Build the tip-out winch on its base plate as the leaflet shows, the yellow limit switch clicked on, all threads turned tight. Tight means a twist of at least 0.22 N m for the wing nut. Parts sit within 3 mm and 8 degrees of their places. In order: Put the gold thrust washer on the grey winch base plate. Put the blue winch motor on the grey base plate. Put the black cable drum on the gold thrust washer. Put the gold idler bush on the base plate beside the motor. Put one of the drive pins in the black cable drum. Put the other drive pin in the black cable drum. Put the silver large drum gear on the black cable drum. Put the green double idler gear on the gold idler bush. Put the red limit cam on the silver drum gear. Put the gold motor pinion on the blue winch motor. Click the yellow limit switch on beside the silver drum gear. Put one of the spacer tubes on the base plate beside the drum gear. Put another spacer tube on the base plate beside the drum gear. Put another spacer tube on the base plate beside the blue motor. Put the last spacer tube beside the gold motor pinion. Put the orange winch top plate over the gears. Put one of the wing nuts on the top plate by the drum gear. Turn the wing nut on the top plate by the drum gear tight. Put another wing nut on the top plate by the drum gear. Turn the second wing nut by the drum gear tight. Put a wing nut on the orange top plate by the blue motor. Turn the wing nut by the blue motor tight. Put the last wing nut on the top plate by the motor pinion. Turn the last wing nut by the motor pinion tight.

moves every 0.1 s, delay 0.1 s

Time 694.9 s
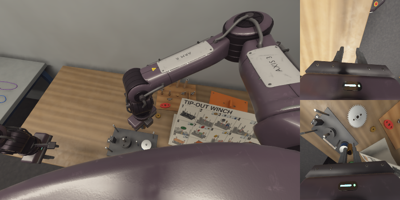C561 R494648296501600500573499569017e555554317 L388668271500600500491500400039e370553214 E490560

R487512475500493501500
R495513487
R499509496499499501500
R501505499
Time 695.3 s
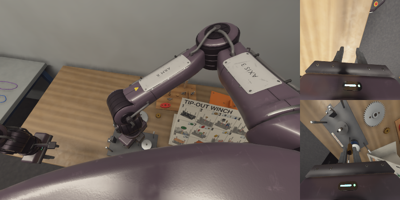C561 R485654282501600501562499578017e544559316 L388669271500600500491500400039e370554214 E490560

R502502500500500500500
R501500499
hold
hold
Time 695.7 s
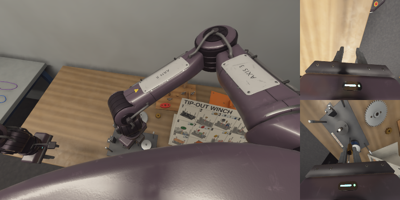C561 R485656281500600500562500578017e544560315 L388668271500600500490500400039e370553214 E490560

hold
hold
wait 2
R502500500
hold
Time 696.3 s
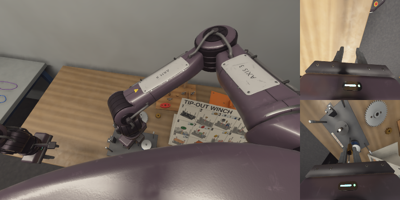C561 R485656281500600500562500578017e544560315 L388668271500600500490500400039e370553214 E490560

hold
R501499500
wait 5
R501500498
hold
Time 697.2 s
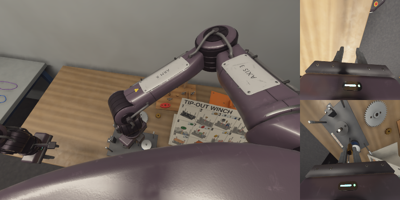C561 R485656282500600500562500578017e544560315 L388669271500600500490500400039e370553214 E490560

R501500498
R501501498
R501502499
R501503499
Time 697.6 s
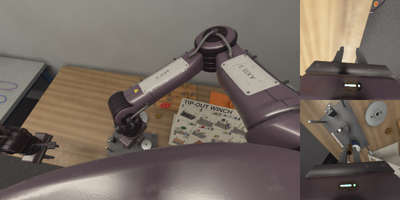C561 R485656281500600500562500578017e544561315 L388669271500600500490500400039e370553214 E490560

R502504499
R502504499
R501503499
hold
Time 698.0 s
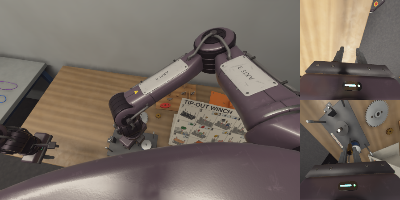C561 R485658281500600500562500578017e544562315 L388669271500600500491500400039e370553214 E490560

hold
hold
R502510499e497503499
R502522499e496509498
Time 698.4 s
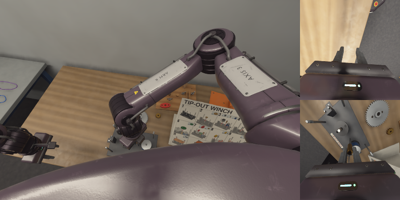C561 R485659281500600500562500578017e543562315 L388668271500600500490500400039e370553214 E490560

R501528499
R501530499
R501531499
R501530499
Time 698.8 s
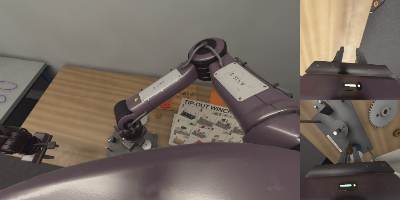C561 R485672281501600500562500578017e542567314 L388668271500600500491500400039e370553214 E490560

R501524499
R501517499501500501510
R501509499501500500508
R501502499500500500500
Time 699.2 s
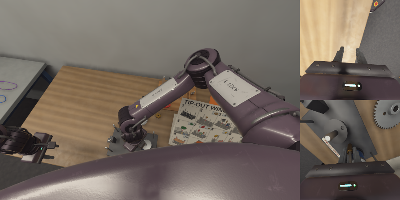C561 R485682281500600500562500578017e541574312 L388668271500600500490500400039e370553214 E490560

Re498496501
hold
hold
hold
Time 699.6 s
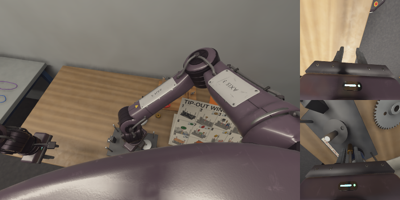C561 R485682281500600500562500578025e540574312 L388668271500600500491500400039e370553214 E490560

hold
R502487500
R502472499
R501460499
R501455500
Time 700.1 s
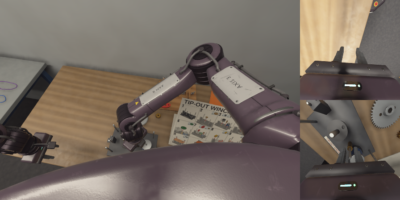C561 R485676281500600500562500578025e541571313 L388668271500600500490500400039e370553214 E490560

R503461505500497500500e505474506
R507472512500493500500
R513482527500485500500
R520489542500477500500
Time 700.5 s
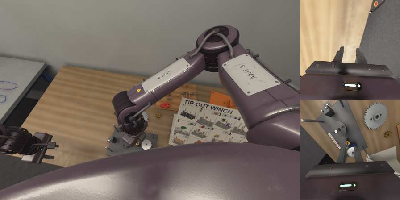C561 R487659286500600500555500583025e545560316 L388668271500600500490500400039e370553214 E490560

R524494552500472500500
R526497556500470500497e527479501
R526500557500469499500e523480500
R525501557500469500500e516484498
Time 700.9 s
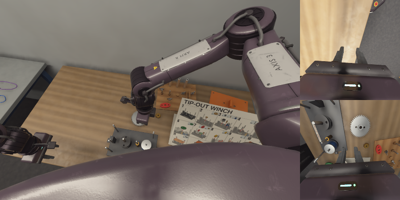C561 R497657309500600500516500599025e559551317 L388668271500600500490500400039e370553214 E490560

R525503557501469500500e512487498 Le500501502
R526504557501468500500e507491499
R527505558501468500500e504495500
R527508556500469500500e501507500 Le500502502
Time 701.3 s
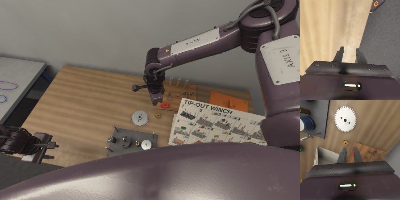C561 R508659334500600500469500595022e565545316 L388669271500600500491500400039e370554214 E490560

R525509554500470500500e499516501
R523510550501472500500e496521501
R519510542501477500500e490520502
R515512532501482500500e487519501
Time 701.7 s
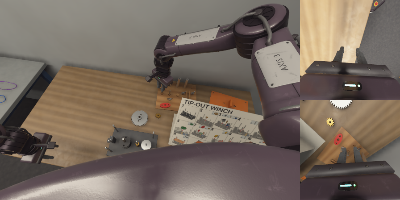C561 R518662358500600500432500573022e565549316 L388668270500600500490500400039e370553213 E490560

R509513519501488500500e488518500 L501499499
R505514508500494500500e489515499
R502510501
R502504500501500500500
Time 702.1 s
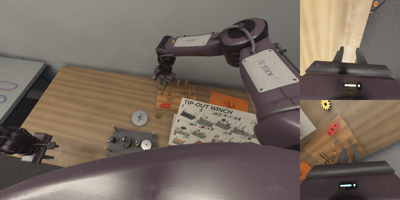C561 R521669365500600499421501562022e561557316 L388668270500600500490500400039e370553213 E490560

R501501499
R501501498
hold
hold
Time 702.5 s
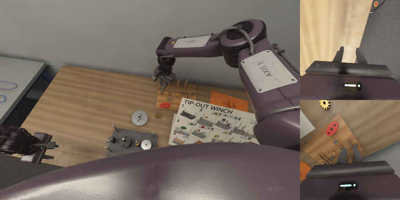C561 R521670365500600500422500562022e560558316 L388668271500600500491500400039e370553213 E490560

hold
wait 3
R502509500
R502519500e491521497
R501525499
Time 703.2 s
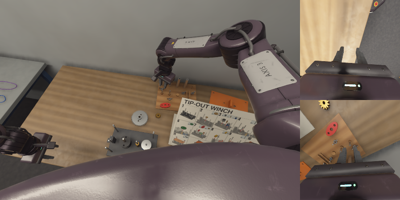C561 R521671366500600500422500562022e560559316 L388668271500600500490500400039e370553213 E490560

R502527500
R502522499
R501514499
R501506499
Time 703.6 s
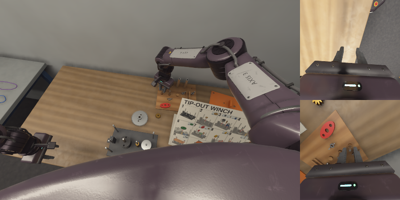C561 R521683366500600500422500562022e555569314 L388668270500600500490500400039e370553213 E490560

hold
hold
R502499499500500500478
hold
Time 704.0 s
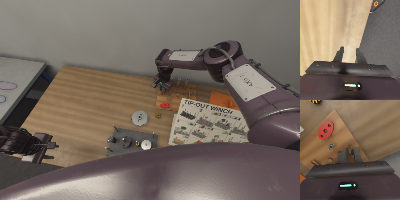C561 R521685366500600500422500562022e554570314 L388668270500600500491500400039e370553213 E490560

hold
hold
hold
hold
